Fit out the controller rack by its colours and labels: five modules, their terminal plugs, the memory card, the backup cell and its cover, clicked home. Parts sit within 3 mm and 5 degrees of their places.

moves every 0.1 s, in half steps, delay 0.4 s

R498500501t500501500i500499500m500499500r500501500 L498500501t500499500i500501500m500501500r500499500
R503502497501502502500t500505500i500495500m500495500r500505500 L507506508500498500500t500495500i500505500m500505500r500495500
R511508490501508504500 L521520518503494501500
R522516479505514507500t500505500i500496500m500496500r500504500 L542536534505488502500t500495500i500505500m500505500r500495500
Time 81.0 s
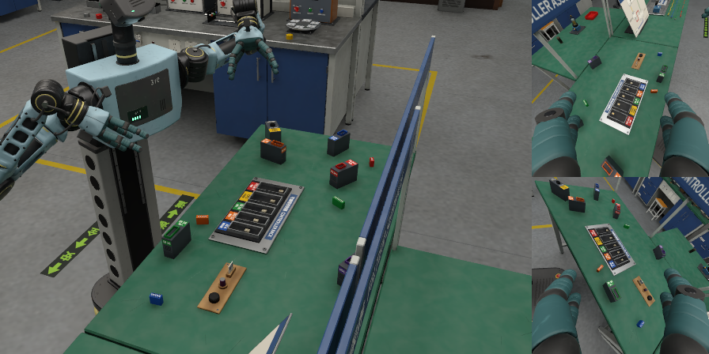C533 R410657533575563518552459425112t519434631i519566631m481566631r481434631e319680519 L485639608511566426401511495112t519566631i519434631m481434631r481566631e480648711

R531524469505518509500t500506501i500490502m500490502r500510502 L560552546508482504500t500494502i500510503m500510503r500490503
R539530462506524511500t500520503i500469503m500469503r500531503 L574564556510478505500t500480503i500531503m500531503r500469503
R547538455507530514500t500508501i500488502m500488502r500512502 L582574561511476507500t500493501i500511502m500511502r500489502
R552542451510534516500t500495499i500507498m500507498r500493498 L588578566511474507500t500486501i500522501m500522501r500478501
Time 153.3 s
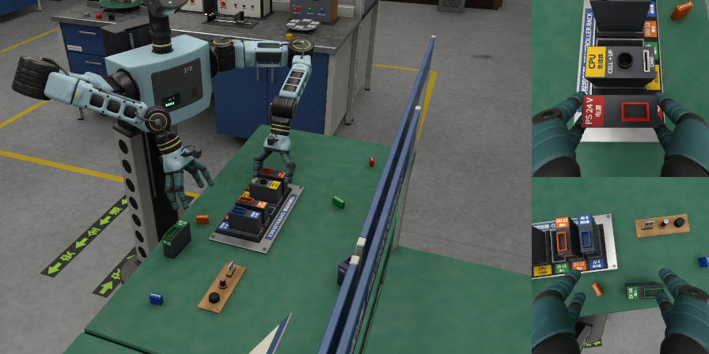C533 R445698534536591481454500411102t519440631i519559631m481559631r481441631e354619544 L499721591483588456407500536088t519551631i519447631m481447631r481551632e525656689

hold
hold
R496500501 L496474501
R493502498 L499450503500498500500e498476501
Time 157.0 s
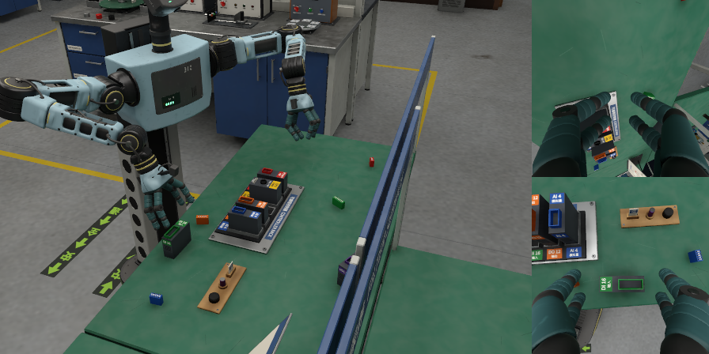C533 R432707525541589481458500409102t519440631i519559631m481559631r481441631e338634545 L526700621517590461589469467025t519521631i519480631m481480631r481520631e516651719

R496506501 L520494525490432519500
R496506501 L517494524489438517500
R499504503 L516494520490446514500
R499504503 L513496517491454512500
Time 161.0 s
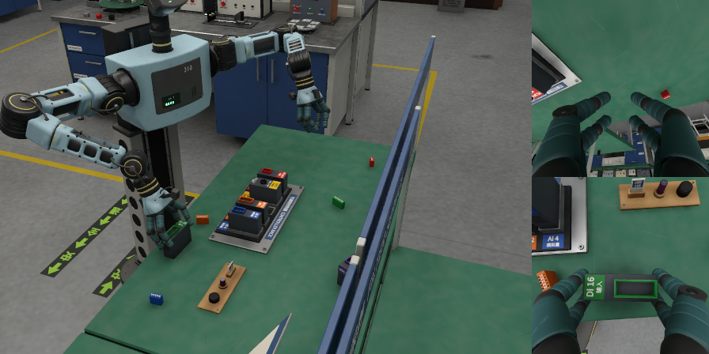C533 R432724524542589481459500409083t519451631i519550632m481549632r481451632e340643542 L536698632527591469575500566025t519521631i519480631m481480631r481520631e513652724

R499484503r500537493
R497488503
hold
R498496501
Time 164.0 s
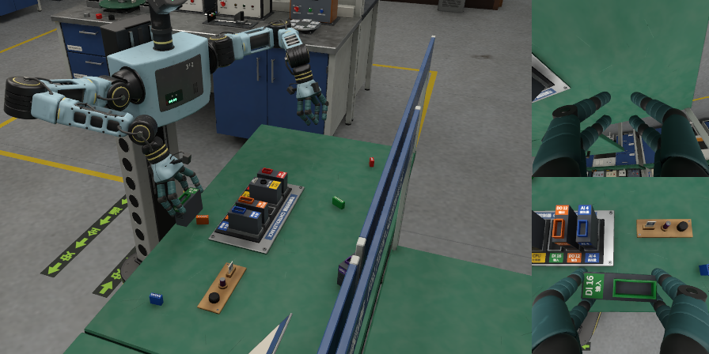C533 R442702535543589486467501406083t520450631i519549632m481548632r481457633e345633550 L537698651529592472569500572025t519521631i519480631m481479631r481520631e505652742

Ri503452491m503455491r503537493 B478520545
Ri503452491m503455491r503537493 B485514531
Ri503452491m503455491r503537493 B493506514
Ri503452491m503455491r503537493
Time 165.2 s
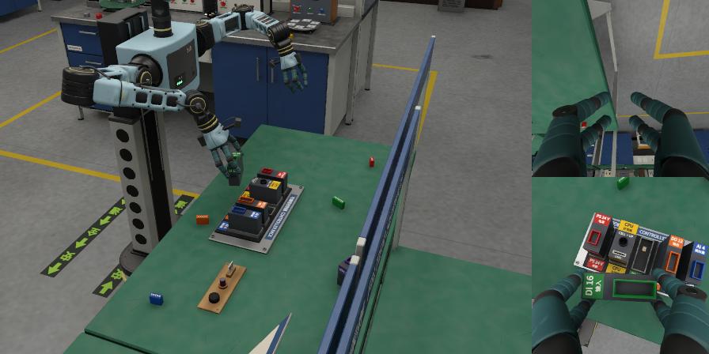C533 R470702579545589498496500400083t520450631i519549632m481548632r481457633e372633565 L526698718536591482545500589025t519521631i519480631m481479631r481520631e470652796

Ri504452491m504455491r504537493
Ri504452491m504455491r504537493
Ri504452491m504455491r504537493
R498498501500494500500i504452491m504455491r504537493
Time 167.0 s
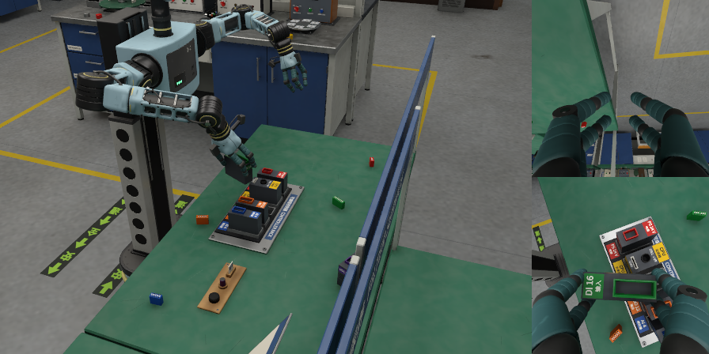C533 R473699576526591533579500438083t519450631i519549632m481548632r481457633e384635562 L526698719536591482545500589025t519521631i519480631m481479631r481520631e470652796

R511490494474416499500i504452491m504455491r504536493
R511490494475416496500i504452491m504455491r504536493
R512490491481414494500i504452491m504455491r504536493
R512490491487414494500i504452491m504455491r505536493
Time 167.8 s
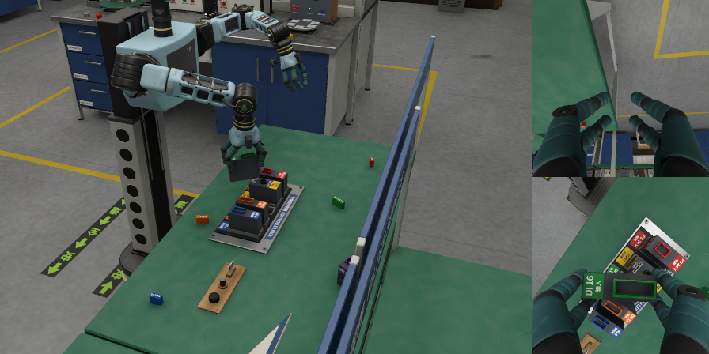C533 R478696573494598516593500537083t519450631i519549632m481548632r481457633e407625568 L526698719536591482545500589025t519521631i519480631m481479631r481520631e470652796

R514490491502412506500i505452491m505456491r505536493
R512490491503412508500i505452491m505456491r505536492
R512490491502412512500i505452491m505456491r505536492
R512492491499414515500i505452491m505456491r505536493
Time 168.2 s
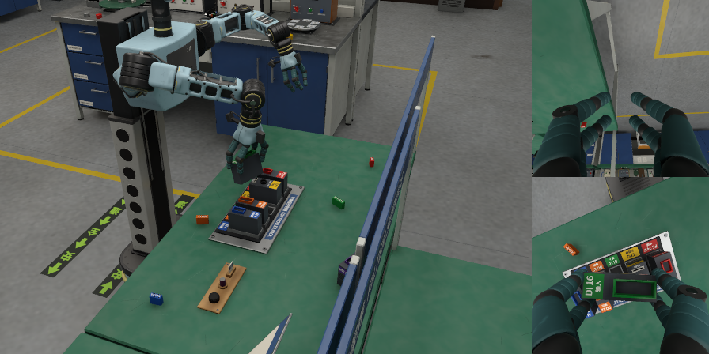C533 R480695571488599509561500579083t519450631i519549632m481548632r481457633e411626569 L526698719536591482545500589025t519521631i519480631m481479631r481520631e470652796

R512494493497414520500i505452491m505456491r505536493
R511494494496416523500i505452491m505456491r505536493
R511496494494416524500i505452491m505456491r505536493
R511498494490414521500i505452491m505456491r505536493
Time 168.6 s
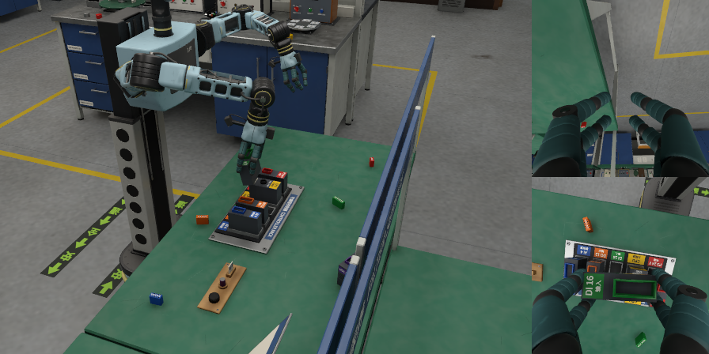C533 R483694569481598503513500599083t519450631i519549632m481548632r481457632e418627572 L526698719536591482545500589025t519521631i519480631m481479631r481520631e470652796

R511506494489414517500i505452491m505456491r505536493
R510514492490414512500i505452491m505456491r505536493
R508528493490416508500i505452491m505456491r505536493
R506544493493422505500i505452491m505456491r505536493
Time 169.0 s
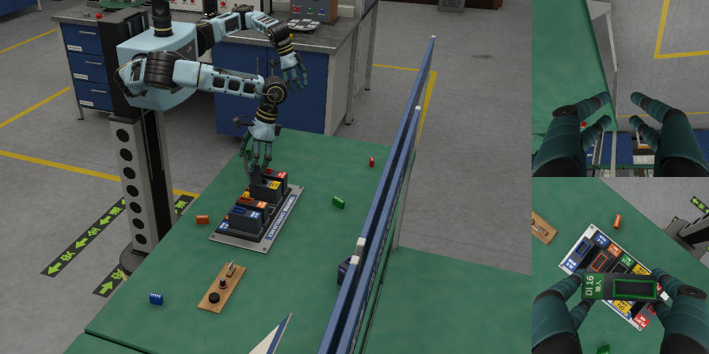C533 R485693567470595488462500593083t519450631i519549632m481548632r481457632e426627576 L526698719536591482545500589025t519521631i519480631m481479631r481520631e470652796

R504564494496436501500i505452491m505456491r505536493
R502578495498452501500i505452491m505456491r505536493
R501582497499470498500i505452491m505456491r505536493
R499572498i505452491m505456491r505536493
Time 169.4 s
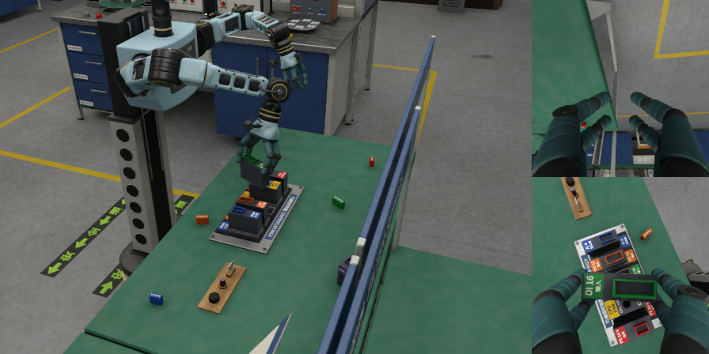C533 R487695565474591467421500562083t519450631i519549632m481548632r481457632e427626578 L526698719536591482545500589025t519521631i519480631m481479631r481520631e469652796

R498558501i505452491m505456491r505536493
R496540501i505452491m505456491r505536493
R498522501500500500500i505452491m505456492r505536493
Ri505452491m505456492r505536493
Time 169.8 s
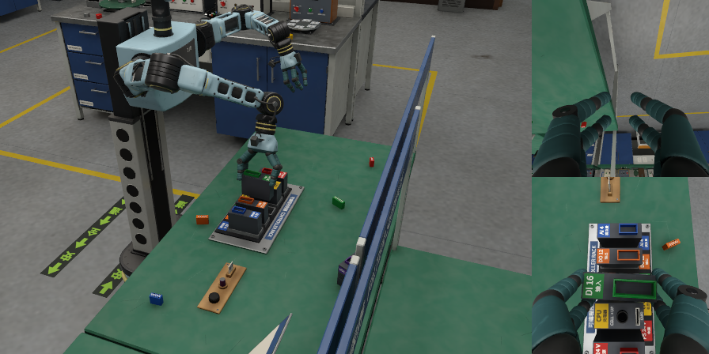C533 R489708564485590458406500533083t519450631i519549632m481548632r481457632e426629576 L526698719536591482545500589025t519521631i519480631m481479631r481520631e470652796

Ri505452491m505456491r505536493
Ri505452491m505456491r505536493
Rt498533498i505452491m505456492r505536493
Ri505452491m505456492r505536493
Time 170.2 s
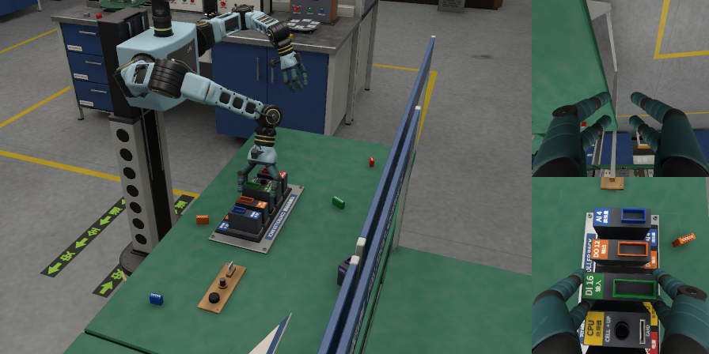C533 R489716564486590458405500531083t519450631i519549632m481548632r481457632e428633575 L526698719536591482545500589025t519521631i519480631m481479631r481520631e470652796

Ri505451491m505456491r505536493
Ri505452491m505456491r506536493
Rt498533497i505452491m505456491r506536493
Ri505452491m505456491r506536493
Ri505452491m506456491r506536493
Ri505452491m506456491r506536493
Ri505452491m506456491r506536492
Ri506452491m506456491r506536492
Ri506452491m506456491r506536493
Ri506452491m506456491r506536493
Ri506452491m506456491r506536493
Ri506452491m506456491r506536492
Ri506452491m506456491r506536492
Ri506452491m506456491r506536493
Ri506452491m506456491r506536493
Ri506452491m506456491r506536493
R496500501500498500500i506452491m506456491r506536493
R498502501502498499500i506452491m506456491r506536493
R498504501i506452491m506456491r506536492
R498506501i506452491m506456491r506536492
R498508501i506452491m506456491r506536493
R498508501i506451491m506456491r506536493
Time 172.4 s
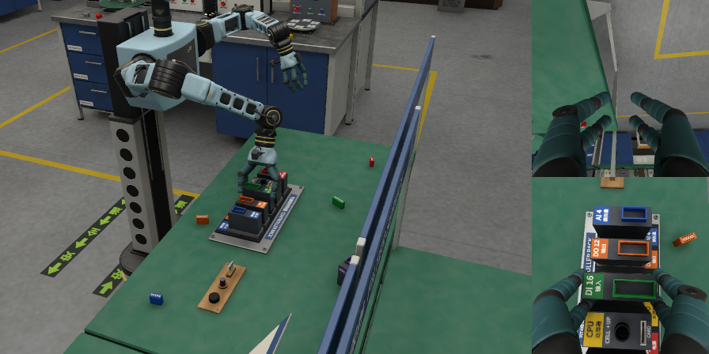C533 R489717564486590458405500531083t519450631i519549632m481548632r481457632e428633575 L526698719536591482545500589025t519521631i519480631m481479631r481520631e470652796

R498510501i506451491m506456491r506536493
R498510501i506452491m506456491r506536493
Ri506452491m506456491r506536493
Ri506452491m506456491r506536492
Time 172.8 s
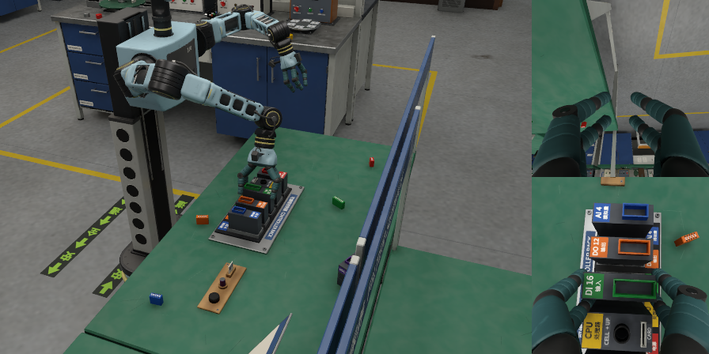C533 R489718564487590459405500530083t519450631i519549632m481548632r481457632e428633575 L526698719536591482545500589025t519521631i519480631m481479631r481520631e470652796

Ri506452491m506456491r506536492
Ri506452491m506456491r506536492
Ri506452491m506456491r506536493
Ri506452491m506456491r506536493
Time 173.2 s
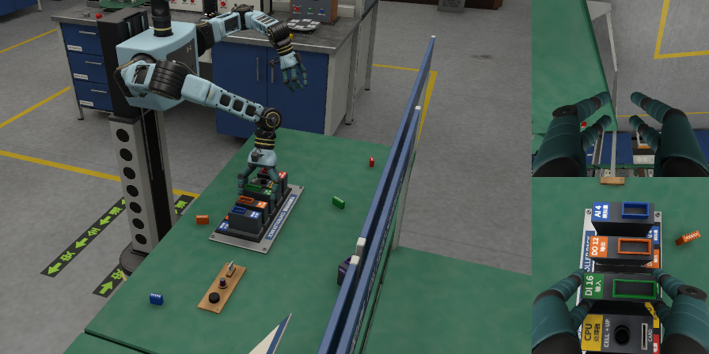C533 R489718564487590459405500531083t519450631i519549632m481547632r481457632e429634575 L526698719536591482545500589025t519521631i519480631m481479631r481520631e470652796

Ri506452491m506456491r506536493
Ri506452491m506456491r506536493
Ri506452491m506456491r506536493
Ri506452491m506456491r506536493
Ri506452491m506456491r506536493
R496504501i506452491m506456491r506536493
R496498501i506452491m506456491r507536493
R498494501i506452491m506456491r507536492
R498492501i506452491m506456491r507536492
R498490501i506452491m507456491r507536493
R496490501i506452491m507456491r507536493
R496492501i506452491m507456491r507536493
R498494501i506452491m507456491r507536492
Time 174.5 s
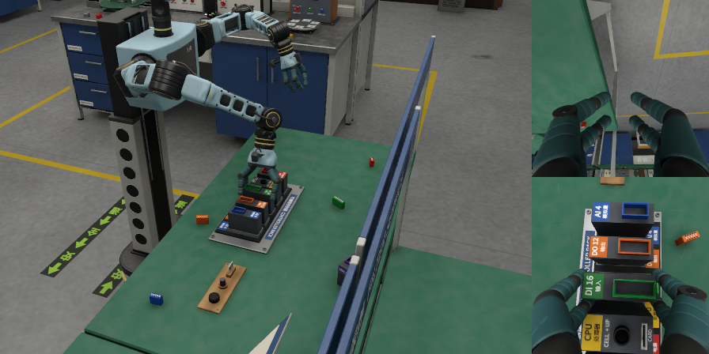C533 R489718564487590459405500531083t519450631i519549632m481547632r481457632e428633575 L526698719536591482545500589025t519521631i519480631m481479631r481520631e470652796

Ri507452491m507457491r507536492
Ri507452491m507457491r507536493
Ri507452491m507457491r507536493
Ri507452491m507457492r507536493
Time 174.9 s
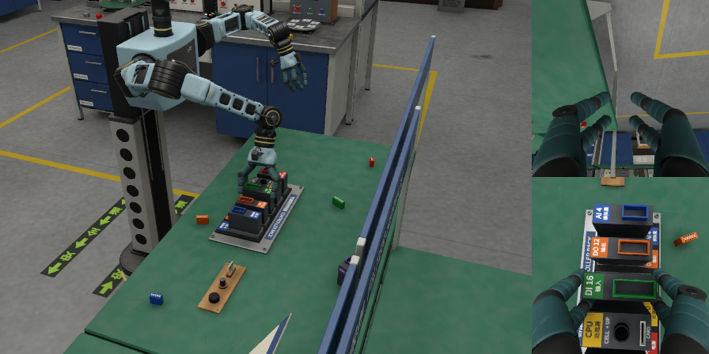C533 R489717564487590459405500530083t519450631i519549632m481547632r481457632e428633575 L526698719536591482545500589025t519521631i519480631m481479631r481520631e469652796

Ri507452491m507457491r507536492
Ri507452491m507457491r507536492
Ri507452491m507457491r507536492
Ri507452491m507457492r507536493
Ri507452491m507457492r507536493
Ri507452491m507457491r507536492
Ri507452491m507457491r507536492
Ri507452491m507457491r507536492
Ri507452491m507457492r507536493
Ri507452491m507457492r507536493
Ri507452491m507457491r507536493
Ri507452491m507457491r507536492
Ri507452491m507457491r507536492
Ri507452491m507457491r507536492
Ri507451491m507457492r507536493
R497500499i507451491m507457492r507536493
R497504499502500499500i507452491m507457492r507536493
R498506501i507452491m507457492r507536493
R498506501i507451491m507457491r507536492
R498506501i507451491m507457491r507536492
R498508501i507451491m507457492r507536493
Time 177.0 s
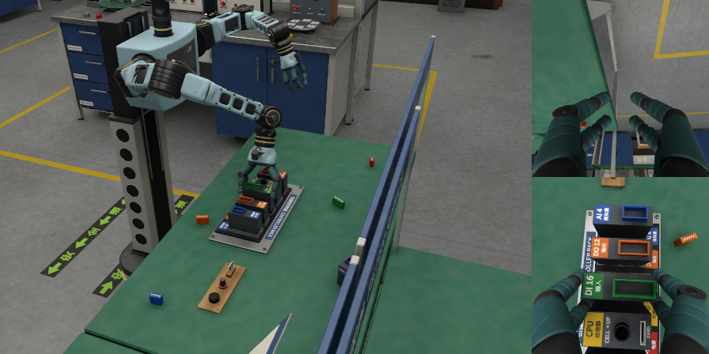C533 R489717564487590459405500530083t519450631i519549632m481547632r481457632e428633575 L526698719536591482545500589025t519521631i519480631m481479631r481520631e470652796

R498510501i507452491m507457492r507536493
Ri507452491m507457492r507536493
R497510499i507451491m507457491r508536493
R497508499i507451491m507457491r508536493
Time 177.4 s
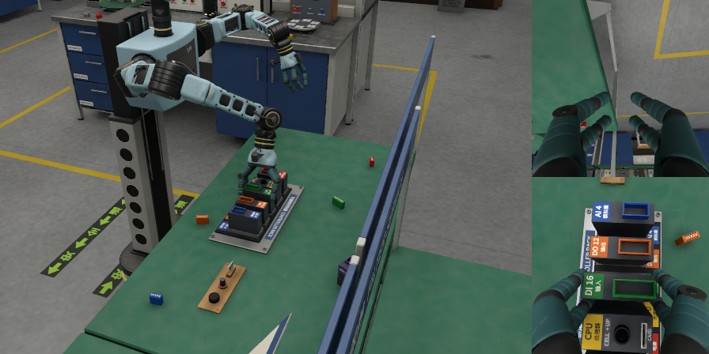C533 R489718564487590459405500530083t519450631i519549632m481547632r481457632e428633575 L526698719536591482545500589025t519521631i519480631m481479631r481520631e470652796

Ri507451491m507457492r508536493
Ri507451491m507457492r508536493
Ri507451491m508457492r508536493
Ri507451491m508457492r508536493
Ri507451491m508457492r508536493
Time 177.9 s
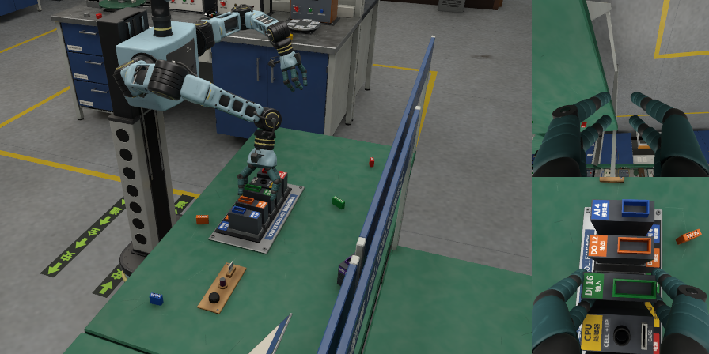C533 R489719564488591460405501531083t519450631i519549632m481547632r481457632e428634575 L526698719536591482545500589025t519521631i519480631m481479631r481520631e470652796

Ri507451491m508457492r508536493
Ri508451491m508457492r508536493
Ri508451491m508457492r508536493
R497510499i508451491m508457492r508536493
R497514499500500500500i508451491m508457492r508536493
R497520499i508451491m508457492r508536493
R497526499i508451491m508457492r508536493
R497528499i508451491m508457492r508536493
R499530498t499532498i500453492m500454492r500541492
R499532498
hold
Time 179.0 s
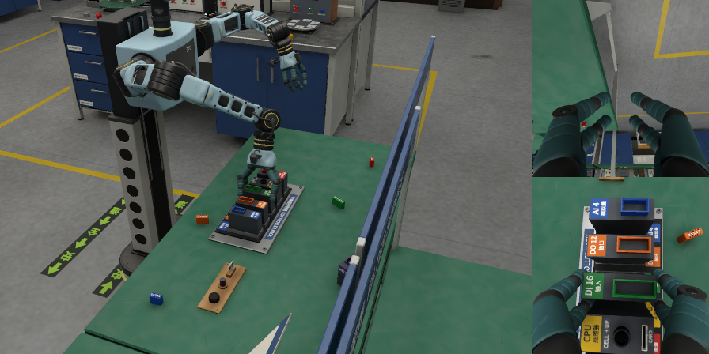C533 R489719564489591460405502531083t519450631i519549632m481547632r481457632e428634575 L526697719536591482545500589025t519521631i519480631m481479631r481520631e470652796

R499528498
R499520498
R499514498
R499508498
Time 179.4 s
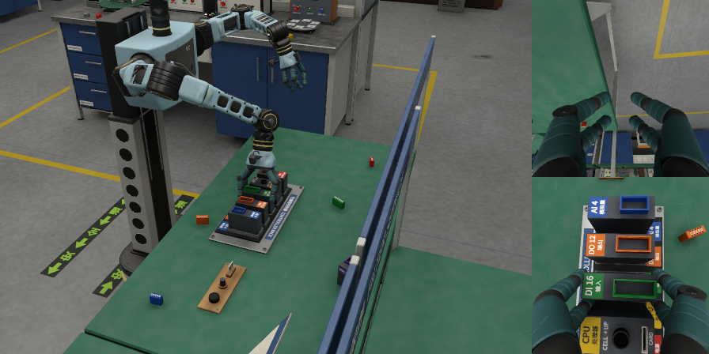C533 R488720564490591460405503532083t520450631i519549632m481548632r481457632e428635575 L525697719537591481545500589025t519521631i519480631m481479631r481520631e470652796

R500506500
R500506500
hold
hold
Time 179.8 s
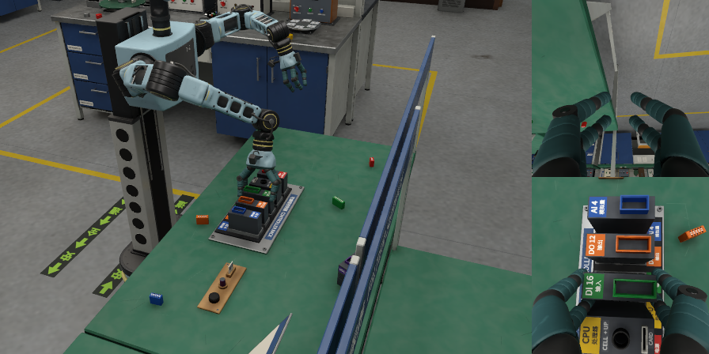C533 R488720564490591460405503532083t520450631i519549632m481548632r481457632e428634575 L526697719536591482545500589025t519521631i519480631m481479631r481520631e470652796

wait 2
R498508501499500503500
R498512501498500501500
R498518501
R498526501
R498530501
R497534499
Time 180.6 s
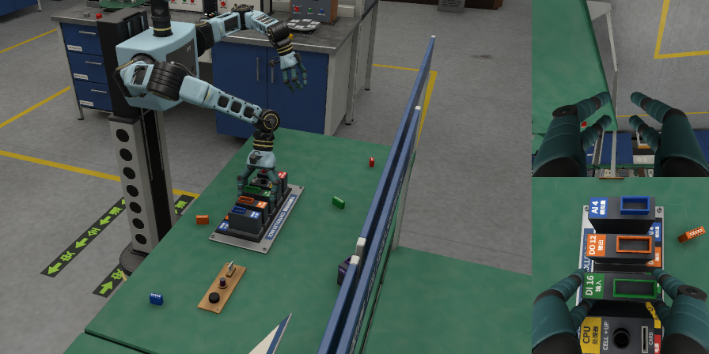C533 R488720564489591460405502531083t520450631i519549632m481548632r481457632e428634575 L526697719536591482545500589025t519521631i519480631m481479631r481520631e470652796

hold
R499532498
R499522498
R499514498
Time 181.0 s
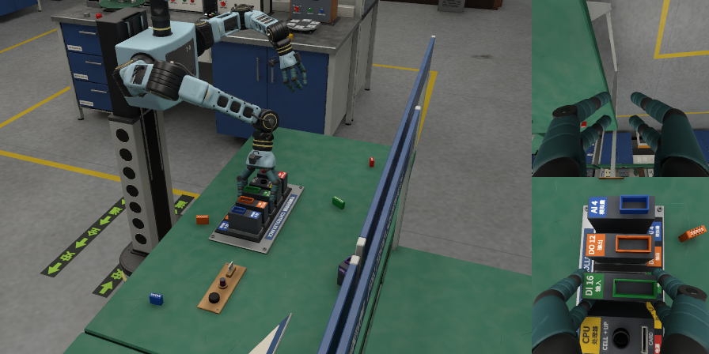C533 R488720564490591460405504532083t520450631i519549632m481548632r481458632e428634574 L526697719537591482545500589025t519521631i519480631m481479631r481520631e470652796

R499508498
R499504498
hold
hold
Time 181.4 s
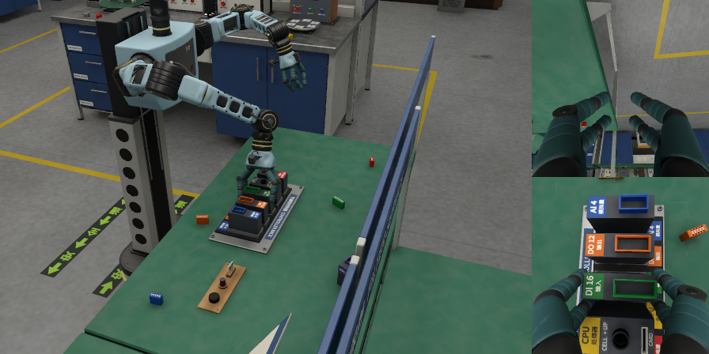C533 R488720564491591460405505532083t520450631i519549632m481548632r481458632e428634574 L525697719537591481545500589025t519521631i519480631m481479631r481520631e470652796

hold
hold
hold
R498508501498500501500
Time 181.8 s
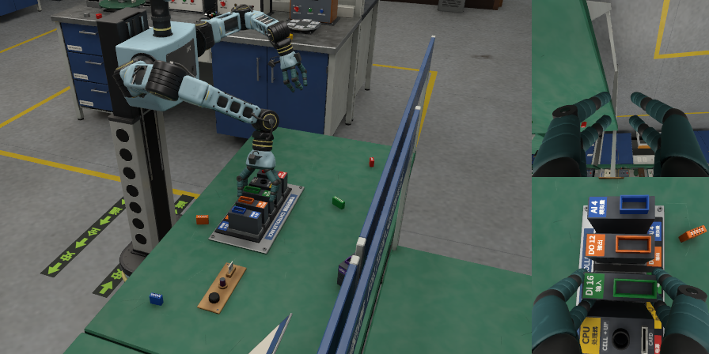C533 R488720564490591460405504531083t520451631i519550632m481548632r481458632e427634574 L526698719536591482545500589025t519521631i519480631m481479631r481520631e470652796

R498512501
R498520501500500500500
R498528501
R498532501
R497536499
hold
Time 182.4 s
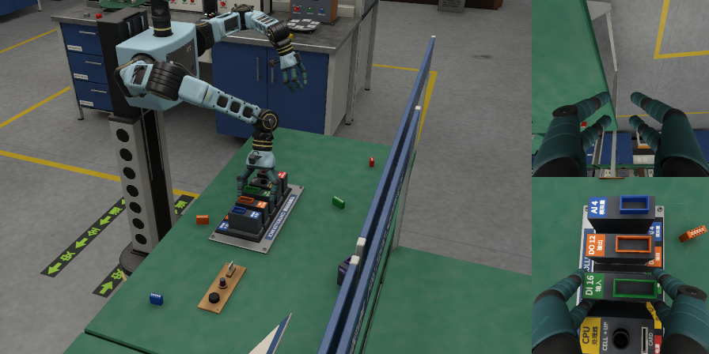C533 R488720564491591460405504531083t520450631i519550632m481548632r481458632e427634574 L526697719536591482545500589025t519521631i519480631m481479631r481520631e470652796

R499532498
R499522498
R497512499
R499506498
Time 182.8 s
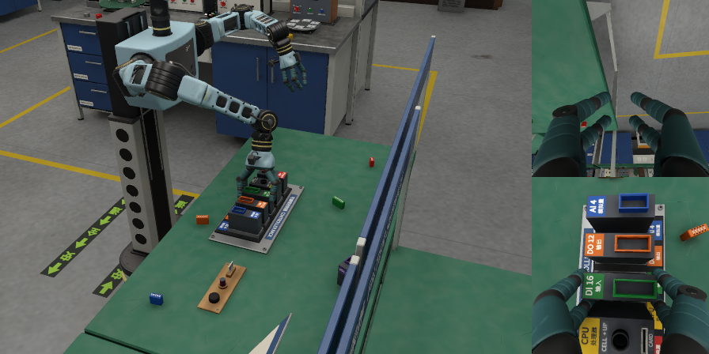C533 R488720564492591460405505532083t520450631i519549632m481548632r481458632e427634574 L526697719537591481545500589025t519521631i519480631m481479631r481520631e470652796

R497502499
R498502501
hold
hold
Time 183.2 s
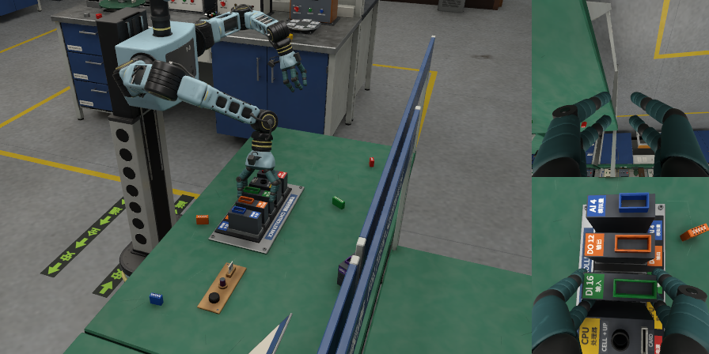C533 R488720564491591460405505532083t520450631i519550632m481548632r481458632e427634574 L526698719536591482545500589025t519521631i519480631m481479631r481520631e470652796

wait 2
R498496501498500501500
R498492501
R498486501
R498480501
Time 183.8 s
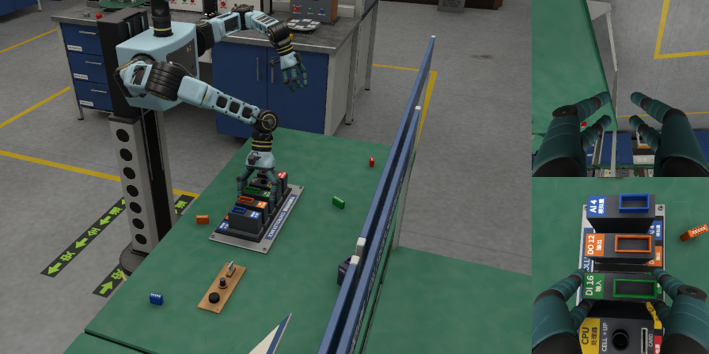C533 R488720564491591460405505531083t520450631i519549632m481548632r481458632e427634574 L526697719536591482545500589025t519521631i519480631m481479631r481520631e470652796

R498476501
R498474501
R496482501
R498494501499500498500
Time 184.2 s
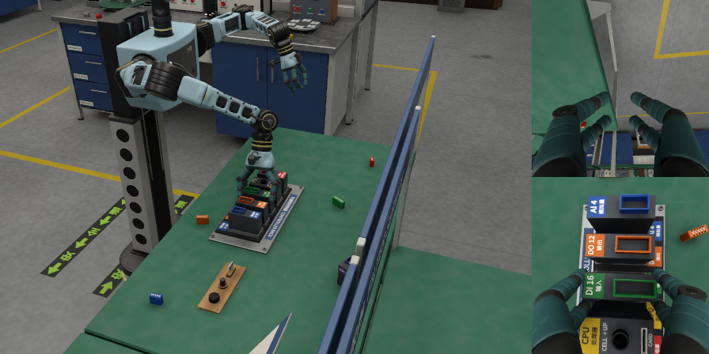C533 R488720564491592461405504531083t519451631i519550632m481548633r481458633e426633574 L526698719536591482545500589025t519521631i519480631m481479631r481520631e470652796

hold
hold
hold
hold
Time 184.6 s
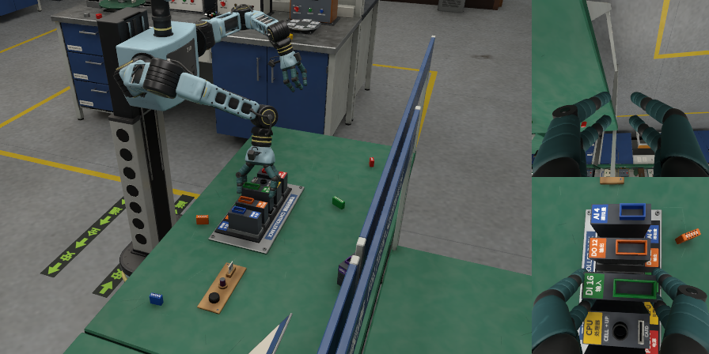C533 R488716564491591460405505531083t519450631i519549632m481548633r481458633e425632574 L526697719536591482545500589025t519521631i519480631m481479631r481520631e469652796

hold
hold
R500502500502500506500
R502506499502498510500
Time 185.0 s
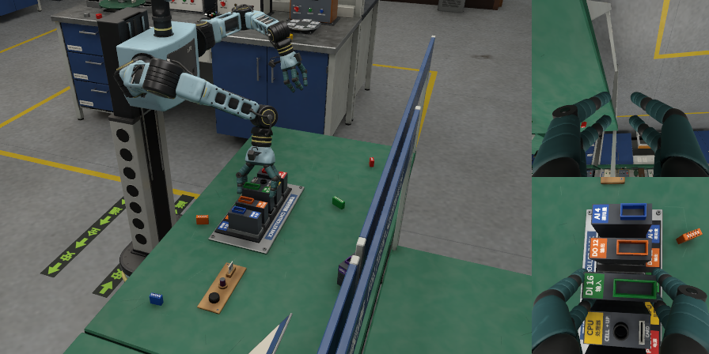C533 R488716564492591460405505531083t519450631i519549632m481548633r481458633e425632574 L526698719536591482545500589025t519521631i519480631m481479631r481520631e470652796

R502508499
R500508500
R498508501
R498508501
R498508501
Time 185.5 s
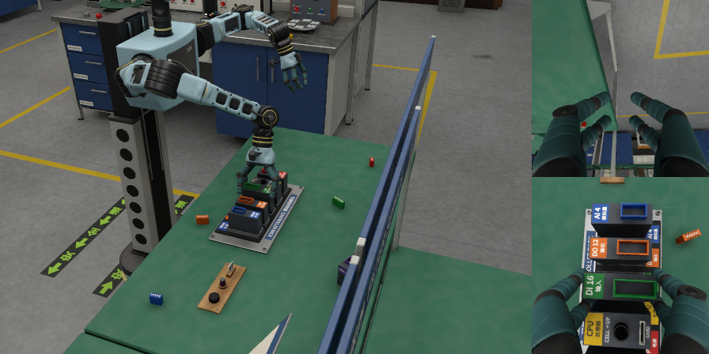C533 R488717564489591461405502531083t519450631i519549632m481548633r481458633e426632574 L526698719536591482545500589025t519521631i519480631m481479631r481520631e470652796

R498508501
hold
hold
hold
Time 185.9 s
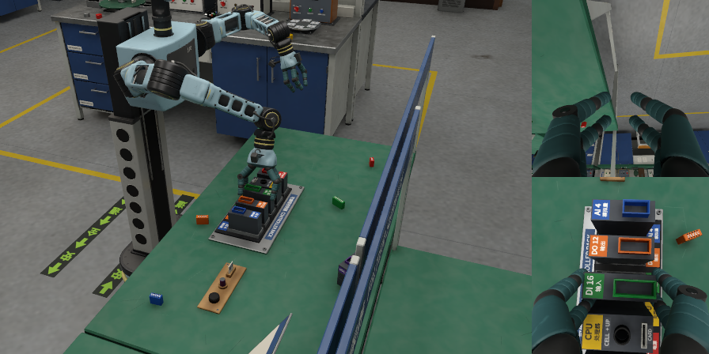C533 R489718564488591461405501530083t519450631i519549632m481548633r481458633e428633575 L526698719536591482545500589025t519521631i519480631m481479631r481520631e470652796

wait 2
R497514499
R497522499
R497530499500500500500
R498534501
R499538498e516510509
R499540498e519510510
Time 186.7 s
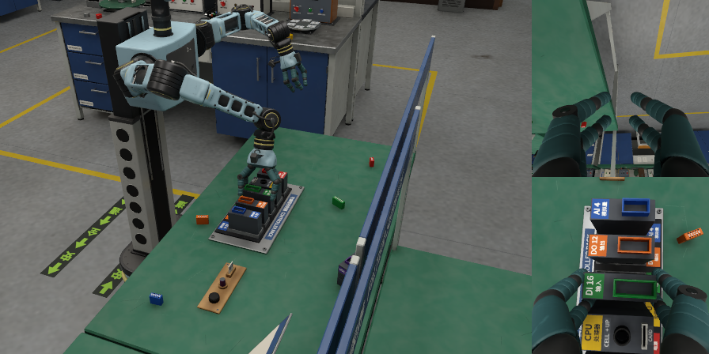C533 R489719564489591461405501531083t519451631i519549632m481548633r481458633e428634575 L526698719536591482545500589025t519521631i519480631m481479631r481520631e470652796

hold
R501534497
R504504494500500500500
hold
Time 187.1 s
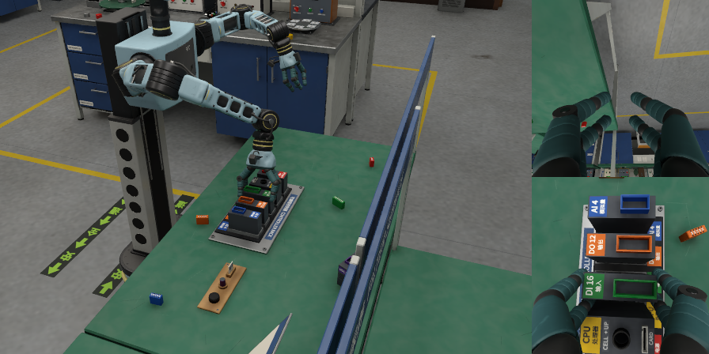C533 R488720564490591460405504531083t519451631i519550632m481548633r481458633e428634575 L525697719537591481545500589025t519521631i519480631m481479631r481520631e470652796

R505506496
hold
hold
R503506497
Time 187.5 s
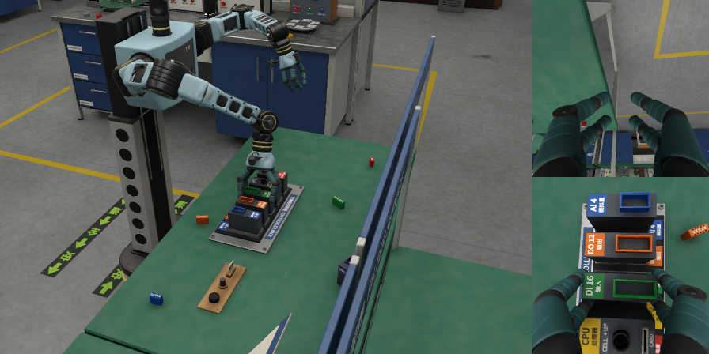C533 R488720564491592461405504532083t519451631i519550632m481548633r481458633e428633575 L525697719537591482545500589025t519521631i519480631m481479631r481520631e470652796

R501504497
R501502497
R499502498
Rt500517500i500472499m500473499r500523498
Rt500502500i500497500m500498500r500502500
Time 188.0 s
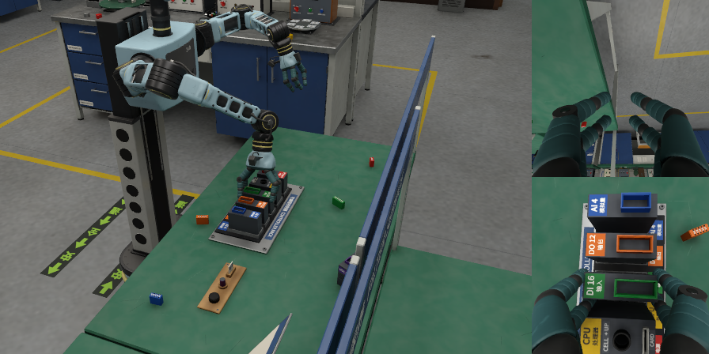C533 R489720564491592461405504531083t519451632i519550632m481549633r481459633e428633575 L526697719536591482545500589025t519521631i519480631m481479631r481520631e470652796

Rt500498500i500502500m500502500r500498500
Rt500496500i500504500m500504500r500496500
Rt499493500i500505500m500506500r500487500
Rt499493500i500506500m500508500r500483499
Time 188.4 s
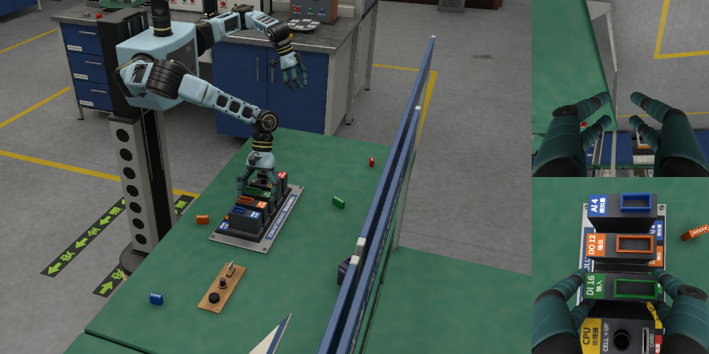C533 R489720564491592461405504531083t519451632i519550632m481549633r481458633e427633575 L526698719536591482545500589025t519521631i519480631m481479631r481520631e470652796

Rt499496500i500503500m500504499r500480498
Ri500501500m500501499r500478496
Ri500499500r500478495
Rr500481494
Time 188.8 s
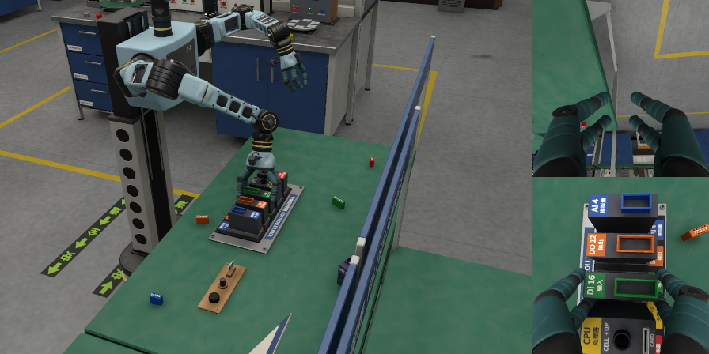C533 R489720564492592461405505531092t520447632i519555631m481554632r481458633e427633575 L526697719536591482545500589025t519521631i519480631m481479631r481520631e470652796

Rr500499499 L498500501
Rr500507502
hold
hold
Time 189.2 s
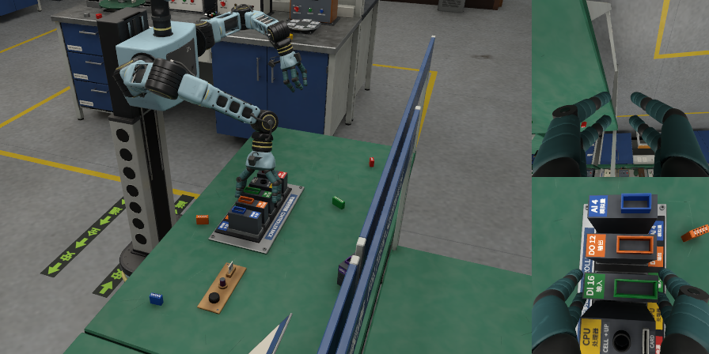C533 R489721564491592461405504531099t519443632i519558631m481557632r481439631e427633575 L526698719536591482545500589025t519521631i519480631m481479631r481520631e470652796

R497480499r500503501
R498460501r500502500
R498440501
R498434501t500505500i500495500m500495500r500504500
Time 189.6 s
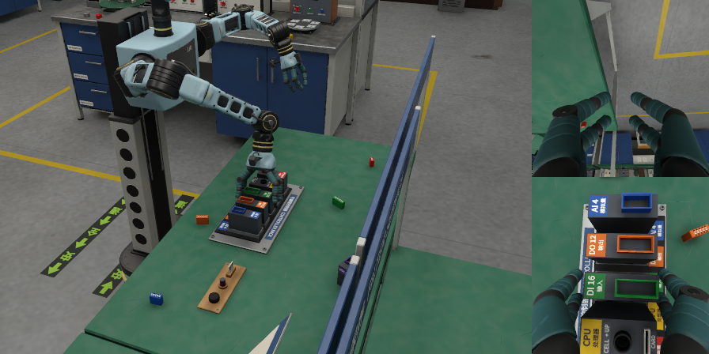C533 R489721564491591461405504531099t519443632i519558631m481557631r481439631e427633575 L526698719536591482545500589025t519521631i519480631m481479631r481520631e469652796

R497436499t500511500i500489500m500489500r500511500
R497446499500502500500i500489500m500489500r500511500
R499458498499506498500t500510500i500489500m500489500r500511500
R499470498499508498500t500511500i500489500m500489500r500510500
